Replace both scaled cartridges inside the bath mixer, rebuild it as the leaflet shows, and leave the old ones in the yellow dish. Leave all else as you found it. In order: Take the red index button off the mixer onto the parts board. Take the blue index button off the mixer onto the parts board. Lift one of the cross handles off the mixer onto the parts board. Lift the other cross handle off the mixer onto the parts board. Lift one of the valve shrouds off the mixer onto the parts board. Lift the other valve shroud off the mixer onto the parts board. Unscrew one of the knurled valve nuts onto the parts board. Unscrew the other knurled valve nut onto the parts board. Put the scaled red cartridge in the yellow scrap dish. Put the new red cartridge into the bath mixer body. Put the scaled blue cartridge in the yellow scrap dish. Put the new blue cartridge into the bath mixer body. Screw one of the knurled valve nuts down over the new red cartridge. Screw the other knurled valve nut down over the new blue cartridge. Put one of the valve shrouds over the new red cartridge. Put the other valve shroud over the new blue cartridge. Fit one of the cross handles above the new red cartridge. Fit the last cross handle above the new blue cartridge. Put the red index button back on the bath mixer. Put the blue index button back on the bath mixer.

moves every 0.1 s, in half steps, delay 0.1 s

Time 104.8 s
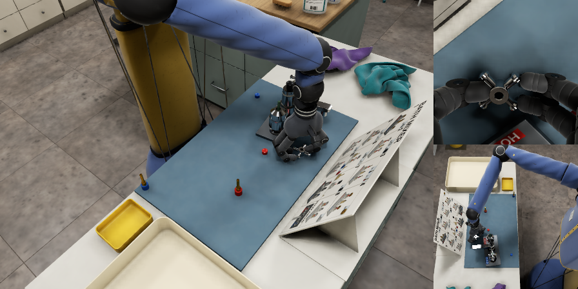C548 R548719433500600500403500477030t500472658i515525660m485525660e463569406

Rt500506499m500493497
hold
hold
hold
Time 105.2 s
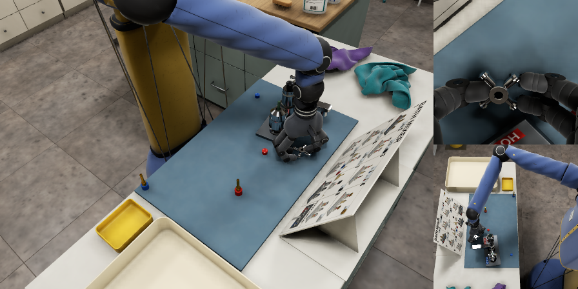C548 R548719433500600500403500477031t500472659i515525660m485525660e463569406

hold
Rt500505498i500496498m500495498
Rt500502500i500499500m500499500
Rt500499500i500501500m500501500
Rt500497500i500502500m500502500
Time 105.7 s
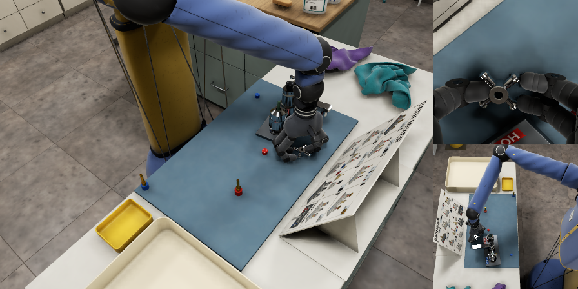C548 R548719433500600500403500477032t500471659i515526660m485525660e463569406

Rt500496500i500503500m500503500
Rt500496500i500505500m500505500
Rt500495500i500506500m500506500
Rt500497500m500505500
R500492504
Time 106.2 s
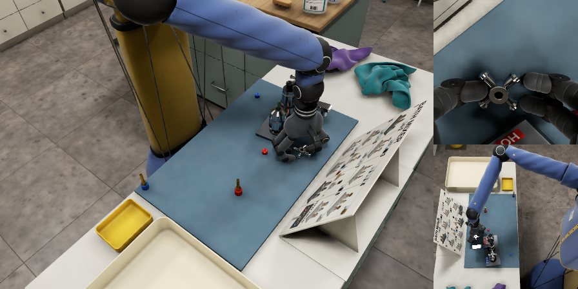C548 R548719433500600500403500477042t500466659i515531660m485530660e463569406

R500468504
R500442504500504500500
R501432506500518500500
R501432510500530502500
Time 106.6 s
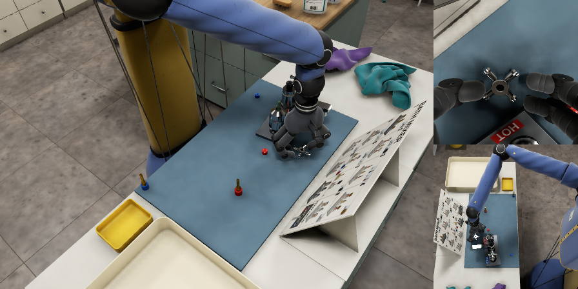C548 R548712434501600500402501478046t500465659i515533660m485533660e461565406

R502436520500534502500
R504436524500536500500
R503438530500536500500e498476502
R503440532500536502500
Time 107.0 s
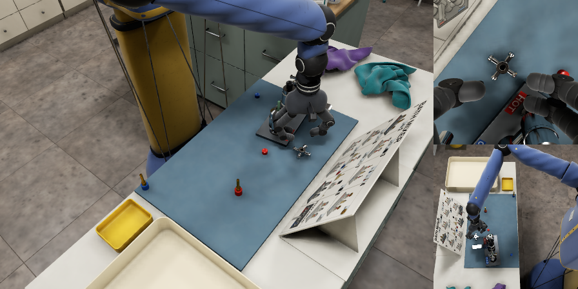C548 R548699437501600500400501502046t500465659i515533660m485533660e458559405

R503440534500534502500
R505440534500534500500
R503442536502536500500
R504444540502536502500
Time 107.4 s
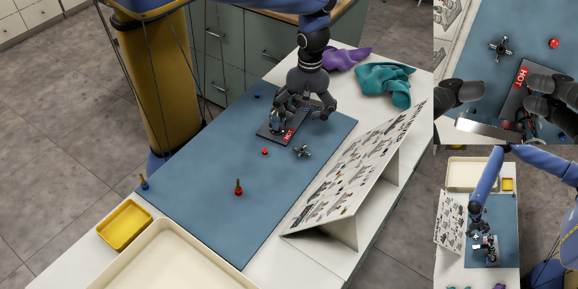C548 R549686443501600499404501529046t500465659i515533660m485533660e458553405

R505452548500534502500
R507460554500534502500e519486510
R506464560500536502500e523490512
R506468560500536500500e526472518
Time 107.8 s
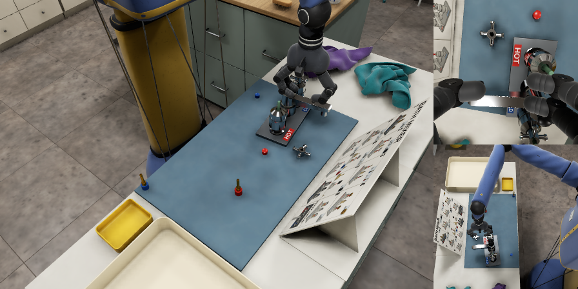C548 R550675453500600500416500554046t500465659i515533660m485533660e459550407

R506478564500534500500e532464523
R506488566500534500500e534482521
R504502568502534502500
R506510566502534500500
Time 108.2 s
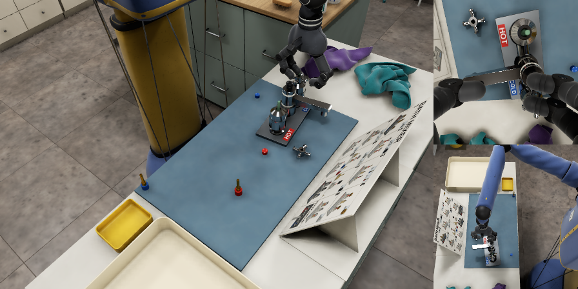C548 R550671466500600499433501574046t500465659i515533660m485533660e466544411

R506514566500536500500
R506514566500536500500
R506512566500534500500
R506512566502532500500e538498524
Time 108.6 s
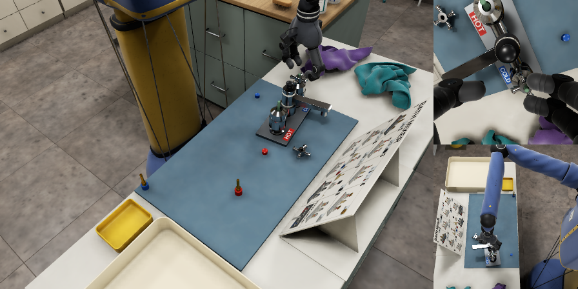C548 R551674480500600500456500590046t500465659i515533660m485533660e474549415

R505508554502528500500e535476527
R504504540500520500500e526486520
R500502520500510500500
R501500506
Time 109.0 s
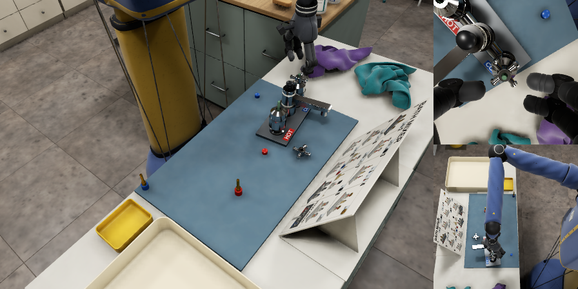C548 R552676491500600500475500597046t500465659i515533660m485533660e482547420

hold
hold
R500522504
R501548506
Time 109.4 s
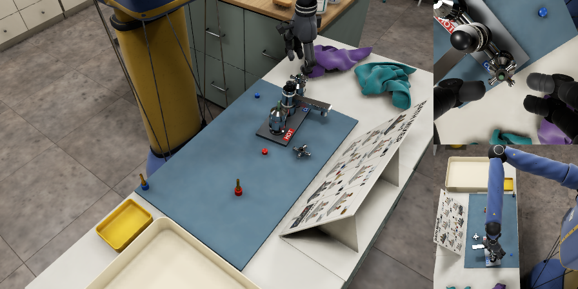C548 R552677491500600500476500597046t500465659i515533660m485533660e483549420

R500558504
R498554502
R498542504
R500526504e506516503
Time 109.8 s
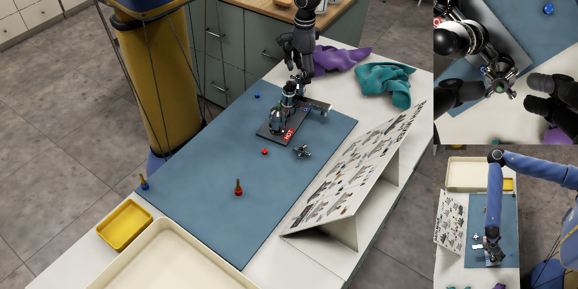C548 R552688491500600500476500597046t500465659i515533660m485533660e484556420

R500512504e504506504
hold
hold
Rt500504500i500495500m500495500
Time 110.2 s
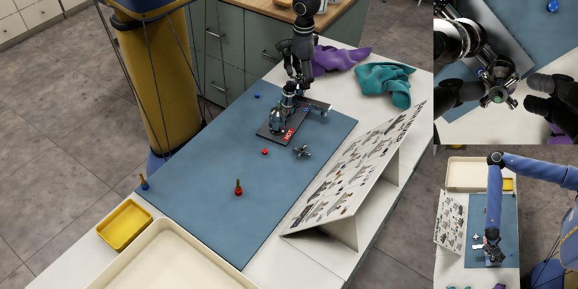C548 R552692492500600500476500597046t500465659i515533660m485533660e485558421

hold
Rt500503500i500495500m500495500
Rt500506500i500495500m500495500
Rt500505500i500495500m500495500
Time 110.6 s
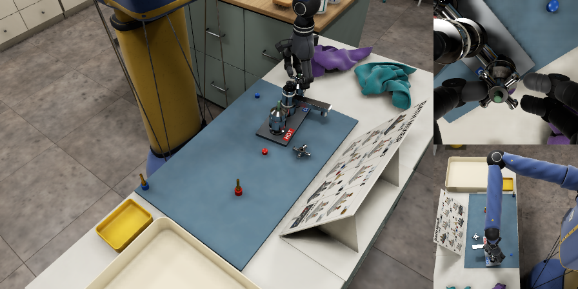C548 R552692492500600500476500597038t500468659i515529660m485529660e485558421

Ri500495500m500495500
Rt500500499i500499499m500499499
Rt500503497i500498498m500497498
Rt500506496i500495497m500495497
Rt500508497m500494498
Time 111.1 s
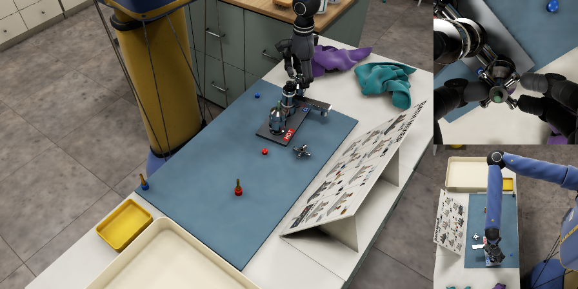C548 R552692492500600500476500597032t500471658i515525659m485526660e485558421

Ri500494499m500493498
Rt500507498
Rt500507498
Ri500494498
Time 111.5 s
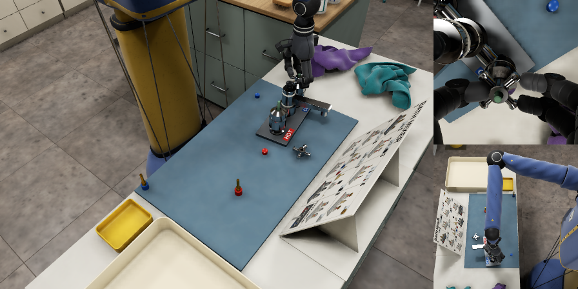C548 R552692492500600500476500597031t500472658i515525660m485525660e485558421

hold
R500488502
R500470502
R498454502
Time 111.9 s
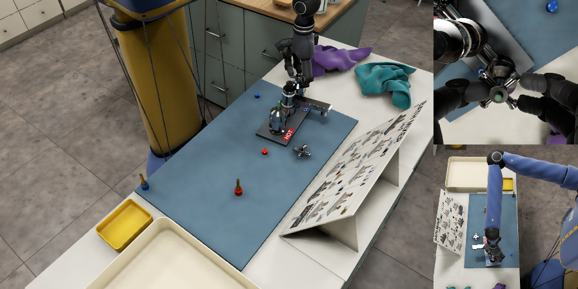C548 R552691492500600500476500597031t500472658i515525660m485525660e485558421

R498442502
R484440502
R462448498
R437464492e451472472
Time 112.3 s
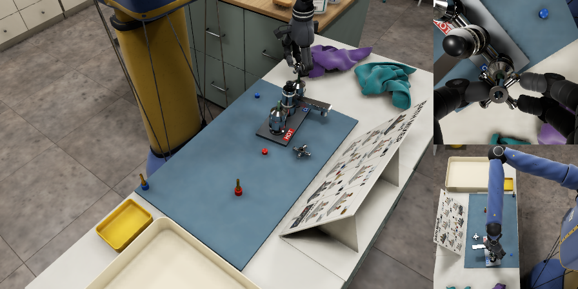C548 R550679491501600500476500597031t500472658i515525660m485525660e482550420

R417482492e443482467
R415510492
R425546491
R437572494
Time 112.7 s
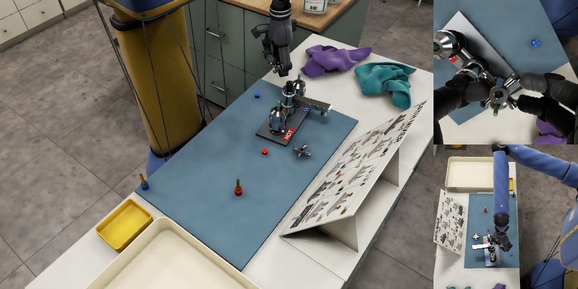C548 R531680488501600500476500597031t500472658i515525660m485525660e469550411

R445582497e478564480
R451582497500500502500e480562484
R458574498e478558484
R460566498e479554486
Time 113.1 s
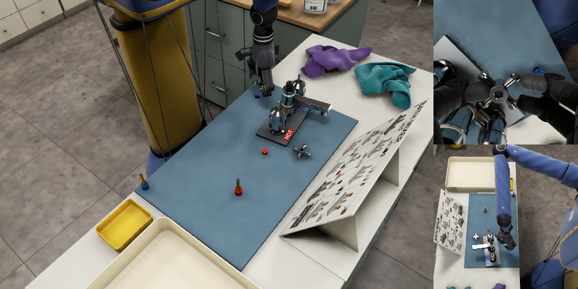C548 R521696486500600501476499597031t500472658i515525660m485525660e466560408

R466558497
R470550499
R474542498
R480534500
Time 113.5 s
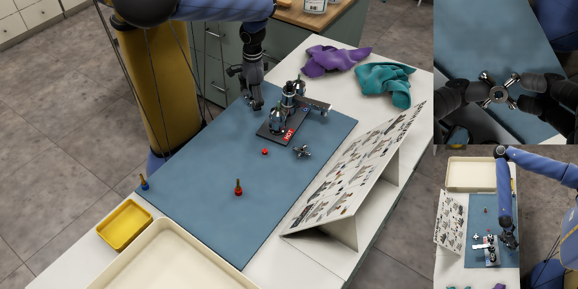C548 R514709485500600501476499597031t500472658i515525660m485525660e462571406

R484528502
R490516501
R496504500
hold
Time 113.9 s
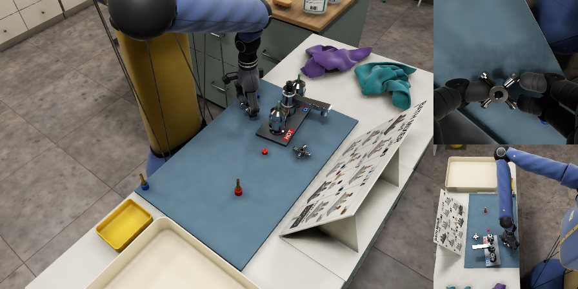C548 R511715485500600501476499597031t500472658i515525660m485525660e460576405

hold
R500500504
R500504504
R500508502
R500510502
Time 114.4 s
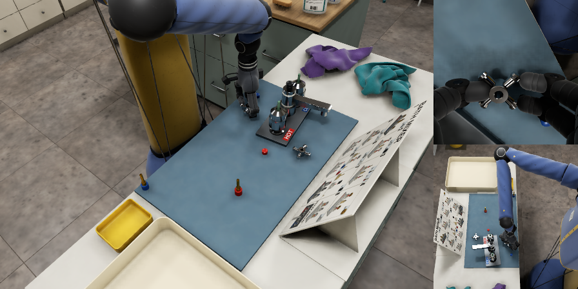C548 R511716485500600501476499597031t500472658i515525660m485525660e460577405

R500508502
R500504504e500500500
R500502504
R500504502
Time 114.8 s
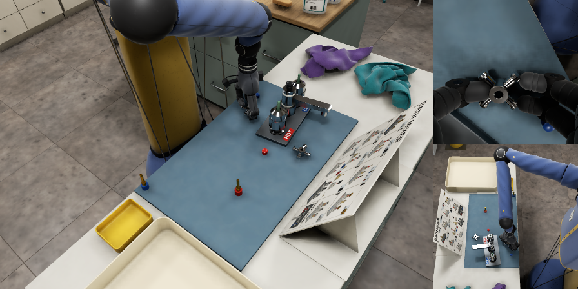C548 R511718485500600501476499597031t500472658i515525660m485525660e460578405

R498504502
R500502502
R500504502
R500506502
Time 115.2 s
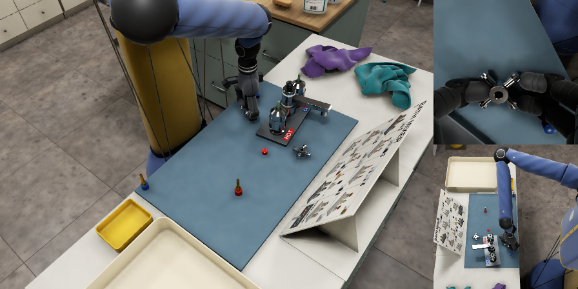C548 R511719485500600501476499597030t500472658i515525660m485525660e461579405

R500496502
hold
hold
hold
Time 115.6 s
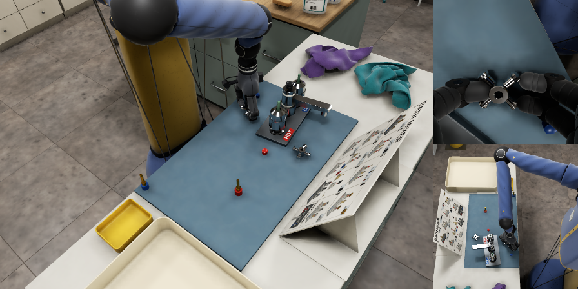C548 R511719485500600501476499597030t500472658i515525660m485525660e460579405

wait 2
Rt500504499i500497499m500496499
Rt500501500i500499500m500499500
Rt500498500i500502500m500501500
Rt500497500i500503500m500503500
Rt500496500i500504500m500504500
Rt500494501i500507500m500507500
Rt500496500
